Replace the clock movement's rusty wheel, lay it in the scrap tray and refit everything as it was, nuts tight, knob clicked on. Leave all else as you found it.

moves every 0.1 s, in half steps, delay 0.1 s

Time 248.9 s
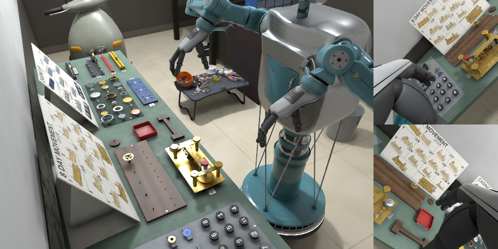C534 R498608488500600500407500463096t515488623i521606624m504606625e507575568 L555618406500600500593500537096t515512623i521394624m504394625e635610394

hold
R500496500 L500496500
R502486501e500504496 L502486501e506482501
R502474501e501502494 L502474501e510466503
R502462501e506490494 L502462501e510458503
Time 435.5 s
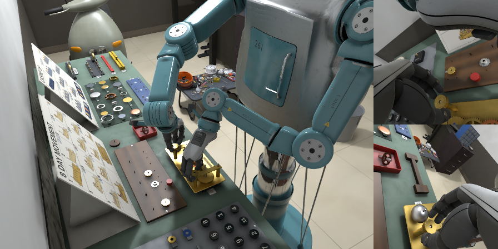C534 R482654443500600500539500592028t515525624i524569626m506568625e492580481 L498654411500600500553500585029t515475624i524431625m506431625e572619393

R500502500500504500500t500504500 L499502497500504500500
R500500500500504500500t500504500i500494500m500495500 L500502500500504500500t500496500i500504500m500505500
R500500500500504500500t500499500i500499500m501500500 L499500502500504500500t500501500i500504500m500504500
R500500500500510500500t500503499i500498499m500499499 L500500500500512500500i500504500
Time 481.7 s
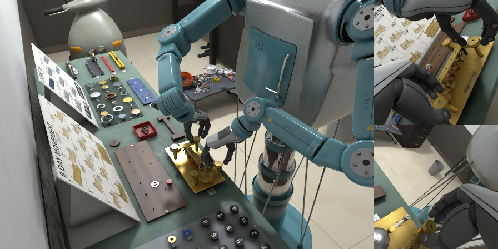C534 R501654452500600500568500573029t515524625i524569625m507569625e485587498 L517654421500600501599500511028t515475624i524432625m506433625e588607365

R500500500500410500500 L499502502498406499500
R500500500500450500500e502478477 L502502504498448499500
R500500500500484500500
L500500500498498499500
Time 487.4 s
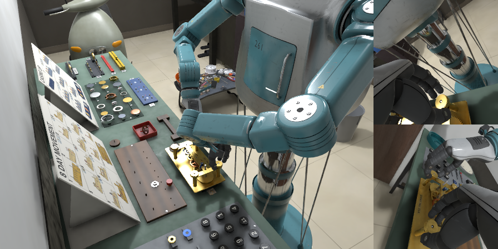C534 R501655452499600501514501401028t515525625i524568625m506568625e493600547 L517655420500600499448500415029t516475624i524432625m507431626e554581364

R498498499499400497500 L500500500502402501500
R499498497499404497500 L503502499500408500500
R501498498500408500500 L503500499500412500500e555500473
R501500498500412500500 L502498504502414501500e566532485
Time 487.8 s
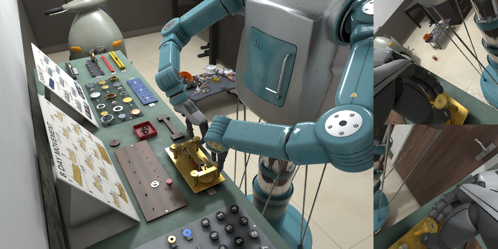C534 R501655452500600500576500435029t515525625i524569625m507569625e485593535 L517655420500600499517499402030t516475624i524431626m507431626e568580353

R500500500500412500500 L501498506503412499500e583572504
R500500500500408500500 L500500500500408500500e585594525
R500498500500404500500 L498502496498402499500
R500500500500398500500 L498502496499396502500
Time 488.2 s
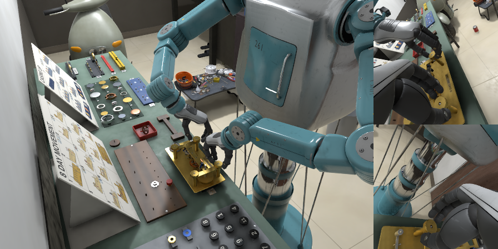C534 R501655452500600500600500496029t515525625i524569625m507569625e483591518 L517655421501600500573499431029t516475624i524431626m507431626e583592353

R498500499499394502500 L498500499499392502500
R499500497499392502500 L497500501499390502500
R501500498501392503500e515478430 L497500501497390501500
R500500500502392501500e507462437 L498502496497390501500
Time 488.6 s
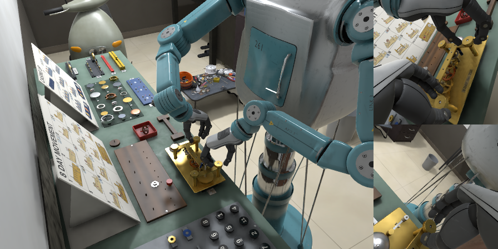C534 R501654452500600499575500566029t515525625i524569625m507569625e485588500 L517654421500600501600500501029t515475624i524431626m507432625e591609366

R498500499500396500500 L499502497498392499500
R498500499500428500500 L502500501498426499500
R502500501500470500500 L502500504498468499500
hold
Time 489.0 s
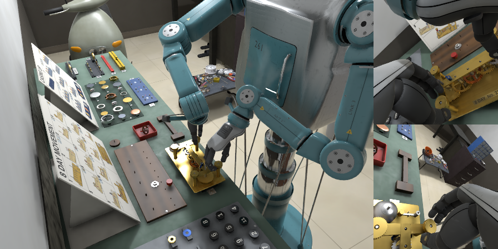C534 R501654452500600500515500599029t515525625i524569625m507569625e486582490 L517654420500600501576500566029t515475624i524431626m507431625e588621386

hold
hold
R500502500500502500500t500505500i500497500m500496500 L499500502500502500500t500496500i500507500m500505500
R500502500500504500500t500506500i500496500m500495500 L500500500500504500500t500495500
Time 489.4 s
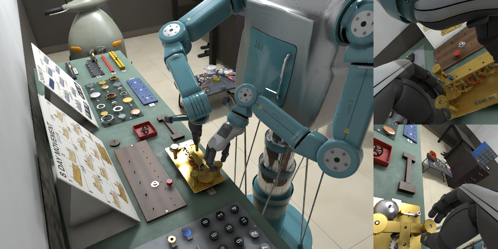C534 R501654452500600500512500599029t515525625i524569625m507569625e486582490 L517654420500600500573500568029t515475624i524431626m507431625e587621387

R498500499500504500500m500495500 L500502500500504500500i500507499m500506500
R500500500500504500500t499500500i500496500m500495500 L500502500500504500500t500496500m500505500
R500500500500504500500t500499500i500496500m500499500 L500500500498504499500t500499499i500503499m500501499
R500500500500512500500 L500500500500512500500t500494498i499504499m500502498
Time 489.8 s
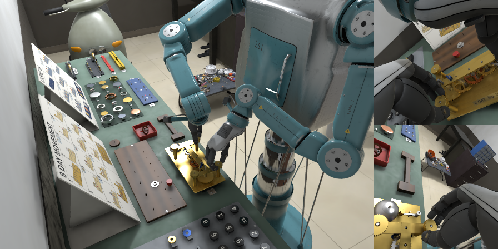C534 R501655452500600500515500599020t515529625i524565625m507564626e486583490 L517655420500600500575500566019t516471625i524438625m507436626e588621387

R500500500500546500500t500506499i500500499m500498499e495502514 L500500500501548498500t500490497i499506499m499504498e510474446
R500500500500584500500t501510497i499499499m499495498 L500500500501584498500t501489497m499505498
R500500500500604500500 L500500500500604500500e517436395
R500500500500608500500t502508498i499497500 L500500500500608500500t500489497i499505498m500505498
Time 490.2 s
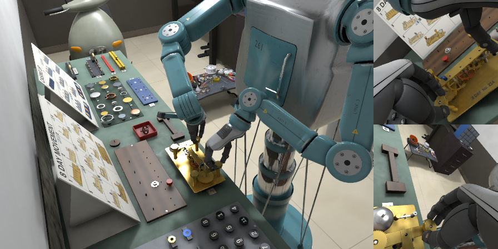C534 R501655452500600500546500589018t514530624i524564625m507563625e485584493 L517655421501600500592499538017t516470624i524440625m506437625e590616377

R500500500500608500500t502508498i500496499e481516572 L501500498502608501500t499489497
R500500500500608500500t502509498i500495499 L501500498503608499500
R500500500500604500500t501508498i500496499 L501500498501606498500
R499500502498600499500i499497499 L498500499501602498500
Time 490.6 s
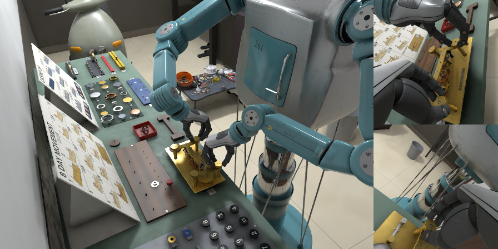C534 R501655452500600500596500529017t515530624i524563625m506562625e482587508 L517655421500600499592499461016t517470624i524440625m506437625e589601358

R501500503498594499500m500498499e498508591 L498500499503596499500e435424472
R502500501500592500500 L498500496503592499500
R500500500500594500500t502509498i499496499m500497499 L497500498500594500500
R500500500500600500500t502507498m500498499 L497498498500600500500t498490498
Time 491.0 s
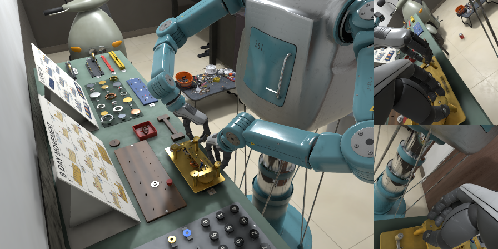C534 R501655452500600500592500460017t514531624i524563625m506562625e482590527 L517655420501600500545499411016t517470624i524440625m506437625e577586352

R500502500500604500500t502509498m500497499 L497498501502606501500
R503500499498604499500t502510498i499495499e543538571 L497500501503606499500
R503500499498604499500t502511497m500496499e564562559 L497500501501606498500
R500502500500606500500 L496498502500608500500
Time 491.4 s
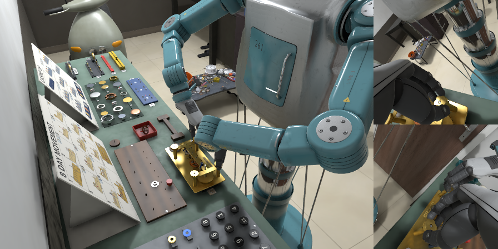C534 R501655452500600500541500409017t514530624i524563625m506562625e487593543 L517655420500600500473500404016t517469624i524440625m506437625e562585359

R500502500500608500500t503512497 L496498502500610500500
R501502498500610500500t503511497i499495498 L498500503500610500500t497490497e426486571
R501500498500610500500 L498500503500610500500
R498500499502610501500 L498498503500610500500e443474565
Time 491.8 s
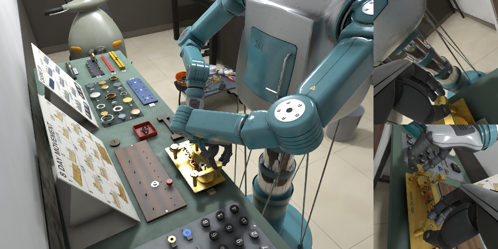C534 R501655452500600500466500406017t514531624i523563625m506562625e502608548 L517655420500600501413500451016t517469624i524440625m506437625e547584372

R498500499502612501500 L498498503500610500500
R500500500502612501500 L499500504497610501500
R501500498502594501500 L499498504497594501500
R501500498502552501500 L501498503498554499500
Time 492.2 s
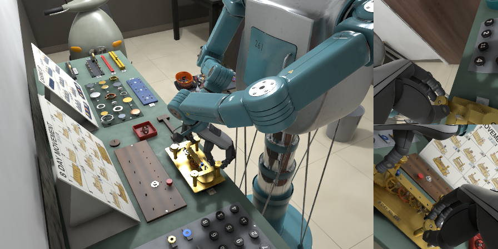C534 R501655452501600499409500459017t514530624i523563625m506561625e520622535 L517655420500600500404500527016t516469624i524440625m506437625e538579384

hold
Lt496490497
Rt503510497i499496499m500498499
Rt503509498 Lt497492497i499505499m500504499
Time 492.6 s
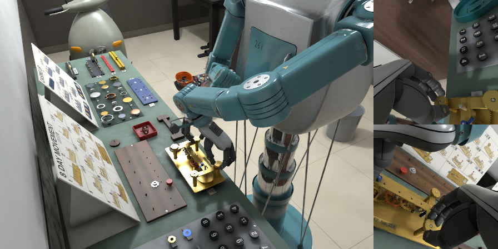C534 R501655452500600499402500481017t514530624i523563625m506561625e525624529 L517655420500600500413500549016t516469624i524440625m506437625e536578386

R500500500t501504500i500498500m500499500 Lt499496499i500502500m500502500
R500500500500498500500t500499500i501500500m500499500 L502500504500498500500t501500500i500499500m500500499e497494501
R500500500500496500500t500499500i500501500m500501500 L501500503500496500500t501501500m500499499
R500500500500492500500t500498500i500502500m500502500 L501500503500494500500t500501500i500498500m500498500
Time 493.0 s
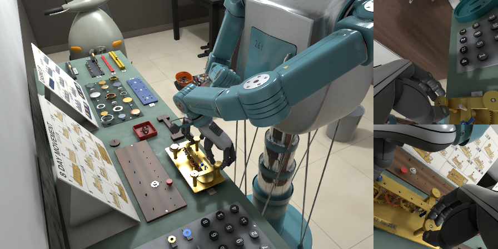C534 R501655452500600499402500481018t514529625i524563625m506562625e525624529 L517655420500600500412500548018t516470624i524439626m506436625e536578386

R500500500500462500500t500498500i499503500m500503500 L501498503500462500500t500502500i500497500m500498500
R500502500501422498500t500497500i500504500m500504500e440468565 L501500503500420500500t500504500i500496500m500496500
R500502500501398498500i500501500 L500500500500398500500t500504500i500496499m500497500
R500500500500392500500m500503500 L498500499500392500500t500502500e537514447
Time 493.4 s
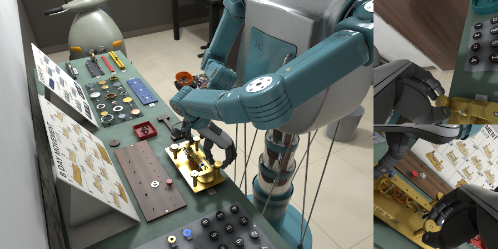C534 R501655452500600500412500453024t514527625i523566625m506565625e519621536 L517655421500600500402500521023t516473624i525435626m506434625e538579384

R502500501498390499500t501499500i500501500m500502500 L499500497500392500500t499501500i500497500
R502500501499390497500m500502500 L500500500500392500500
R499500502499392497500 L500500500500394500500e564510432
R497498501498396499500 L501500498502396501500i499499500
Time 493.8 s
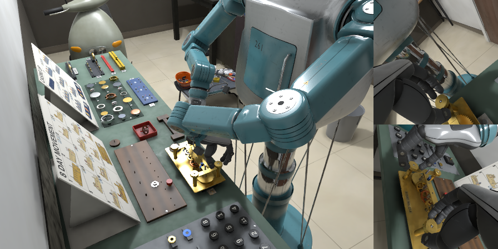C534 R501655452500600501472501404027t514525625i523568625m506568625e502608548 L517655420500600499417500445028t516475624i524432625m506432625e547583372

R497498501498398499500 L501500498502398501500
R500500500499396497500 L501500498500398500500e576500443
R498498499499398497500 L500500500500398500500
R499498497499398497500 L502502501500400500500
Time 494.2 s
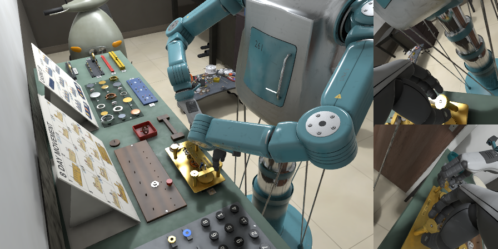C534 R501655452499600500545501411028t514525625i523568625m506569625e488594543 L517655420500600499478499403029t515475624i524431625m506432625e562584359

R501500498501400498500 L503502502500402500500e568506469
R501498498500402500500 L502498504502406501500e577536488
R500498500500404500500 L502498504502406501500e590574511
R500500500500402500500 L500500500500402500500e589592533
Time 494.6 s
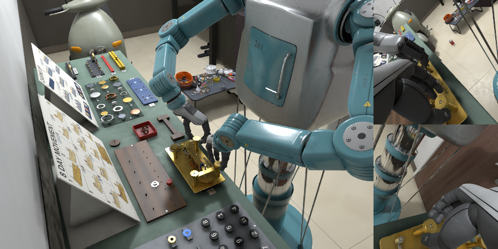C534 R501655452500600500593500463028t514525625i523568625m506569625e483591526 L517655421500600499547499412029t515475624i523431625m506432625e577586352

R500500500500398500500 L499502497500396500500
R500500500500394500500 L497500498499392502500
R500500500500394500500 L498500499499390502500
R500500500501392503500 L498500499499390502500
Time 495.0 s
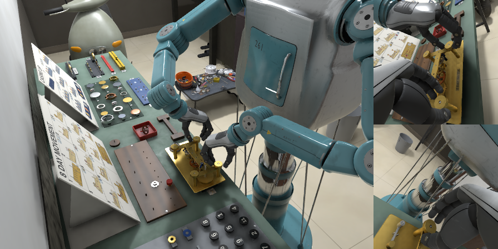C534 R501655452501600500593499536028t514525625i523568625m506569625e483589507 L517655421501600500594499466029t515475624i523431625m506432625e592604361

R500500500501392503500e514478434 L500502500498390499500
R499500497499392502500e508466440 L498502496498390499500m500498501
R499500497500400500500e504460452 L500502500498398499500m500498501
R500500500500436500500 L502500504498434499500
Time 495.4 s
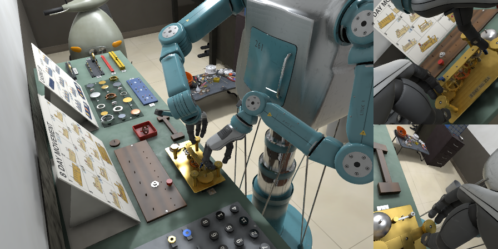C534 R501655452500600500540500592028t514525625i523568625m506569625e486584493 L517654420500600501590500544029t515475624i523431625m506432625e593619382

R501500503500476500500 L502500504498474499500
R500502500
hold
hold
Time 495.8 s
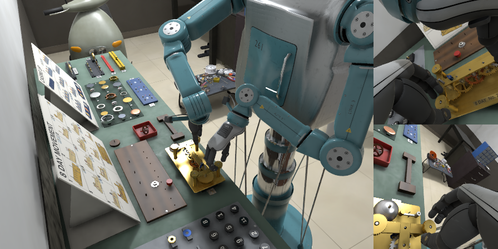C534 R501655452500600500512500599028t514525625i523568625m506569625e486581489 L517654420500600500573500568029t515475624i523431625m506431626e590623391

R500500500500502500500t501506500i500497500m501495500 L500502500t500495500i500504500m500505500
R500500500500504500500 L500502500500504500500
R500500500500504500500t501506500i500497500 Li500504500m500506500
R500500500500504500500t500500499i500497500m500495500 L500500500500504500500t500501500i500504500m500505500
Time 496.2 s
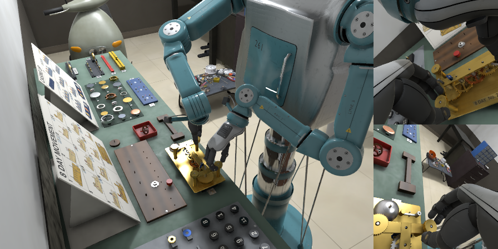C534 R501655452500600500514500599022t515528625i523566625m507565625e486581489 L517655420500600500574500567023t515472624i524434625m506434626e590623391

R500500500500504500500i500497500m500499500 L500500500500504500500i500504500
R500500500500512500500i500497501 L500500500500512500500t500498499i500499500m500501499
R500500500500546500500t500502500i500501500m500498499 L500502500500548500500t500493498i500500499m500503498
R500500500500584500500t501507499i500499499m499496499 L500502500500586500500t500494499e516458407
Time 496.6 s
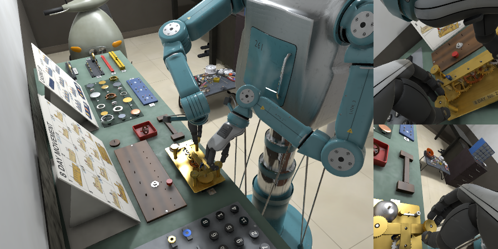C534 R501655452500600500518500598021t515528624i524563625m507564626e486581490 L517655420500600500577500563021t515473624i524437625m506438626e591622389

R500500500500604500500t501509498i500498498m499495498 L500500500500604500500
R500500500500608500500t501507499e482514561 L500500500501608498500t500495499i500502500
R499500502500608500500 L499500502501608498500t500494499m500503499
R500500500500608500500t502508498i499496499 L500500500503608499500t500493499i500503500m500504499
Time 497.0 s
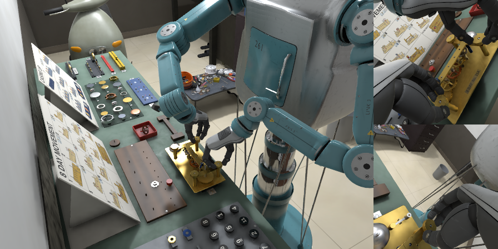C534 R501655452500600500577500564017t514530624i524564625m506562625e484585499 L517655420501600499600499499019t516471624i524436625m506438625e594611369

R502500501498606499500t502509498m500496499e485514592 L502500501503606499500t500491498
R501500503498602499500t502510497i499495499 L502500501503604499500t500490497i499504499m500505498
R501500503498600499500m500496499 L499498502503600499500e431432469
R502500501500596500500t502511497i499494499m500495498 L499498502503596499500t499489497i499505499m500506498e419432483
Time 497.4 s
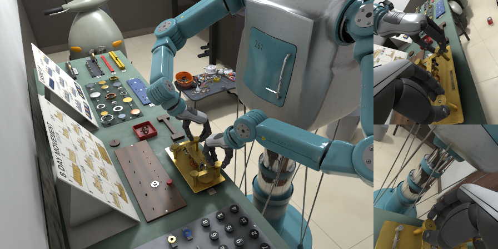C534 R501655452500600500600500492017t514531624i524564625m506562625e481588518 L517655420500600499571499429017t516470624i524437625m506438625e586596355

R502500501500598500500 L500500500500598500500e416448502
R502502501500602500500 L500500500500602500500
R503502499498606499500e529524581 L499498502501608498500
R504502501498606499500e560560575 L501498503501610498500
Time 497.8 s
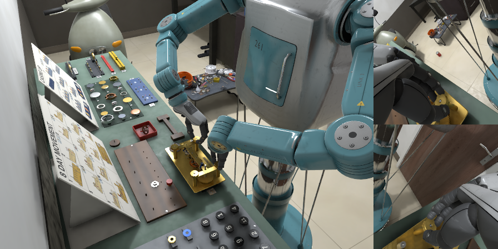C534 R501655452500600501569501427016t514531624i524564625m506561625e482589536 L517655420500600499507499400017t516469624i524437625m506438625e569585355

R503500499500608500500e578580559 L501500503500610500500
R503502499501608503500 L502500501500610500500
R503502499501608503500 L502500501498610499500
R501500498499610502500 L502498501498610499500e432486570
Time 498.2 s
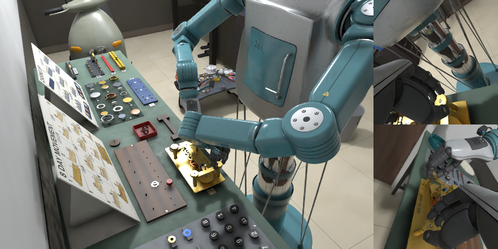C534 R501655452501600501498501400016t514531624i524563625m506561625e496602548 L517655420499600501434500425017t516469624i524437625m506438625e553585367

R501500498499610502500 L502500501498610499500
R501500498501610503500 L500500500500610500500
R501500498501610503500 L500498500500608500500t498491498i499505498e460482550
R501500498501610503500 L500498500499608502500t498493498m500505498
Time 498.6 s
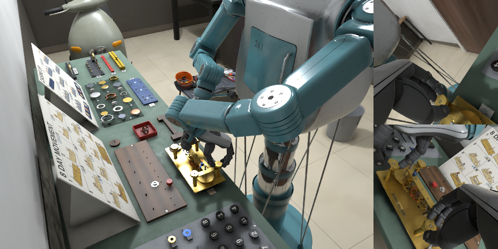C534 R501655452501600500427501431016t514531624i524563625m506561625e514617542 L517655420500600501400500495017t516469624i524437625m506438625e541582380

R501500498502582501500 L500500500500580500500i499504499m500504499
R501500498502540501500t504512497m500496499 L499500502498538499500
R501500498 Lt499493498i499503499
hold
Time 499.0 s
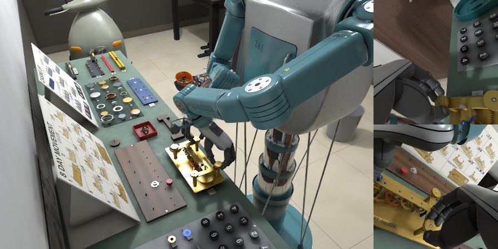C534 R501655452501600499402501481016t514531624i524563625m506561625e527625529 L517655420500600500413500549017t515470624i524437625m506438626e536580386

hold
R501500498502498501500t503508498i499496499m500497499 L500500500502498501500t499495499i500503499m500503499
R501500498502496501500t501502500i500499500m500499500 L500498500502496501500t500499500i500501500m500501500
R499500497500496500500t500499500i500501500m500501500 L500498500500496500500t500501500i500499500m500499500
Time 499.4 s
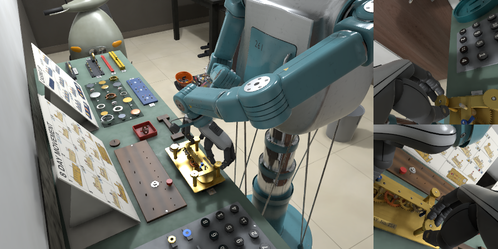C534 R501655452500600500402500481016t514531624i524563625m506561625e527625528 L517655420500600500413500549018t515470624i524437625m506438626e536580386

R501500498500488500500t500499500i500501500m500501500 L500500500500488500500t500501500i500498500m500498500
R501500498500452500500t500498500i500502500m500502500 L500500500500454500500t500502500i500498500m500498500
R498502499501414498500t500498500i500503500m500503500e433464572 L500500500500416500500t500502500i500497500m500497500e519512472
R500502500501396498500t500496500i500504500m500504500 L500502500500396500500t500504500i500497500m500496500
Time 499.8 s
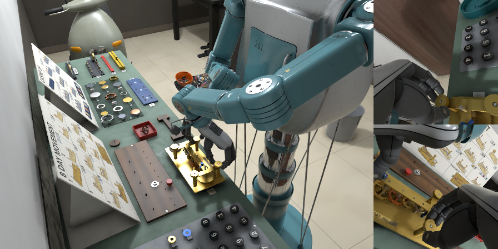C534 R501655452500600500406500466020t514529624i524565625m506563626e524624532 L517655420500600500406500535021t515472624i524435625m506436626e538580385

R500500500498392499500i500502500 L500500500500392500500
R500498500498392499500 L501500498501392498500t500502500m500497500e548514441
R499498502498392499500t501499500i500501500m500502500 L501500498500392500500i500499500m500498499
R499500502499392497500t501500500 L500500500500392500500
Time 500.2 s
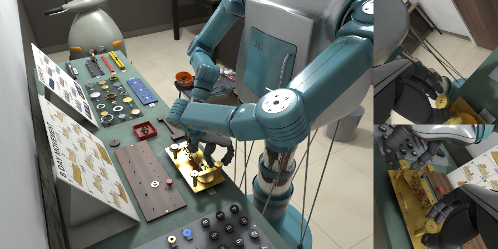C534 R501655452500600500457500410027t514525624i524568625m506567626e506611546 L517655420500600500409500459028t515475624i524432625m506432626e545584375

R497500501499392497500 L500500500500392500500e574508432
R497498501498394499500 L501500498502394501500
R498498499498396499500 L501500498502396501500
R499498497501398498500 L500500500500398500500
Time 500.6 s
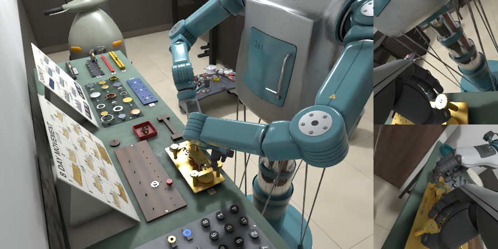C534 R501655452499600500533500405029t515525624i524569625m506568626e490597545 L517655420500600499465500406029t515475624i524431625m506431625e560586361

R499498497501398498500 L502502501500402500500
R500498500501398498500 L503500502502404501500e572514477
R500500500500400500500 L502498504502402501500e584550498
R501500498500400500500 L502500504503400499500e594584526
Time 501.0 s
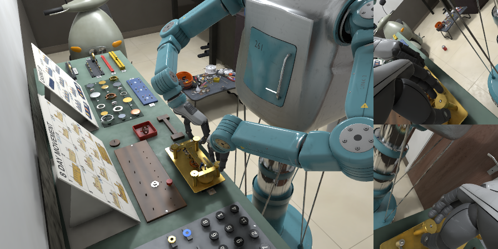C534 R501655452500600500588500452029t515525624i524569625m506569626e484593529 L517655420500600499536499407029t515475624i524431625m506431625e575587353

R501500498500398500500 L500502500500398500500e584590544
R500498500500396500500 L499500497498394499500
R500500500500394500500 L497500498499392502500
R500500500500392500500 L498500499499390502500
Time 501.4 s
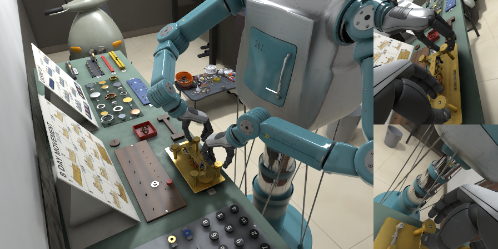C534 R501655452500600500597500524029t515525624i524569625m506569626e483590510 L517655421501600500589499455029t515475624i524431625m506431625e592604361

R500500500501392503500 L500500500498390499500
R500500500499392502500e510466434 L499502497498390499500
R498500499500392500500e506458443 L499504494498388499500
R498500499502412501500 L500502500498410499500
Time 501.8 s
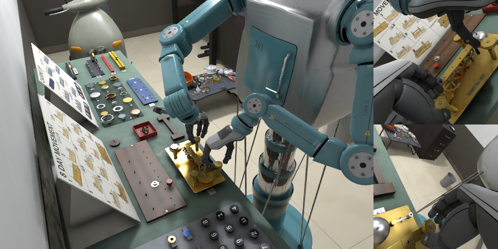C534 R501655452500600499551500586029t515525624i524569625m506569626e486585495 L517654420500600501595500532029t515475624i524431625m506431625e595619380

R502500501500454500500 L502502504497452498500
hold
R500502500500500500500
L500500500500500500500
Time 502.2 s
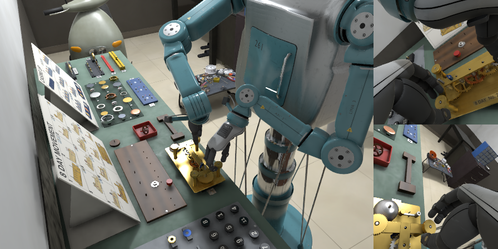C534 R501654452500600500512500599029t515525624i524569625m506569626e486582490 L517655420500600500573500568029t515475624i524431625m506431625e592624394

hold
R500500500t500503500i500498500m500497500 Lt500498500i500502500m500502500
Rt500505500i500495500m500494500 L500500500500502500500t500495500i500505500m500504500
R500500500500502500500t500505500 L500500500500504500500t500495500m500504500
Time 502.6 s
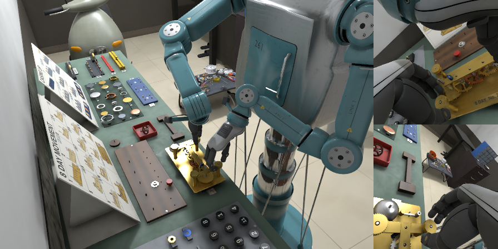C534 R501655452500600500513500599026t515526624i524568625m506567626e486582490 L517655420500600500573500568028t515474624i524432625m506432625e592624394

R500498500500504500500t500505500i500495500m500495500 L500500500500504500500t500495500i500505500m500504500
R500500500500506500500t500501500i500499500m500499500 L499500502500504500500t500501500i500504500m500504500
R500500500t501506498i499499499m500497498 L500500500500504500500t500500499i500501500m500502500
R500500500500508500500t501510497i499497499m500495498 L500500500500510500500t500496499i499501500
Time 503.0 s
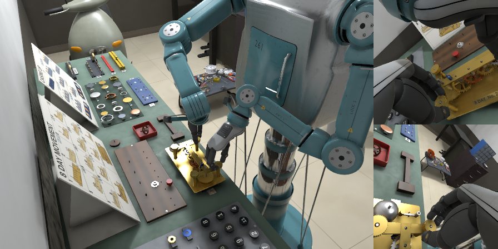C534 R501655452500600500516500599020t515528625i524563625m506563626e486582490 L517655420500600500575500566020t515472625i524438626m506436625e592624393

R500500500500542500500t501512497i499496499m500494498 L500500500500542500500t500493498i499502499m500501499
R500500500500582500500i500495499m500494498 L500500500500582500500t500494499e516464407
R502500501500604500500t501507498i500497499m500495498e484514545 L500500500500604500500t500494499i500503499m500502499
R500500500500608500500 L498500499501608498500t500493499
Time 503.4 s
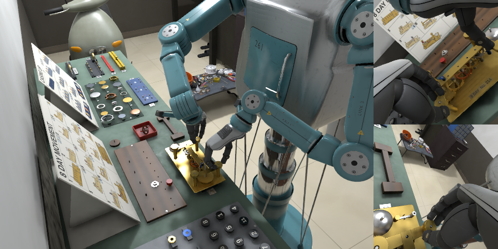C534 R501655452500600500553500585017t515530624i524562625m507563626e486584493 L517655421500600500595500531019t516471624i523438625m506436625e595621384

R500500500500608500500 L500500500501608498500t500491498i500503499m500503499
R500500500498608499500t501508498 L500500500502608501500t500490498i499503499
R500500500498606499500e486514590 L498500499502608501500t500489497i499504499m500504499
R500500500500604500500 L498500499503606499500
